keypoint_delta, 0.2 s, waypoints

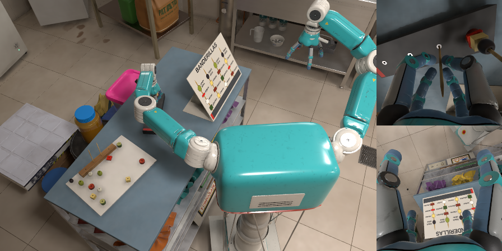R 457 878 1063, 0 100 0, -100 0 -3, 126, tips 0 -73 123, 72 0 123, 0 72 123, -72 0 123. L -245 1222 1163, 1 100 1, -38 0 93, 16, tips 0 14 123, 15 0 123, 0 -15 123, -15 0 123. Base. Camera 1313, -4 78 62, 100 5 0

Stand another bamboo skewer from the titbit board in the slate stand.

R500500500 L500500500498500504501500496t500501500i500500500m500500501r500500500 B500500500
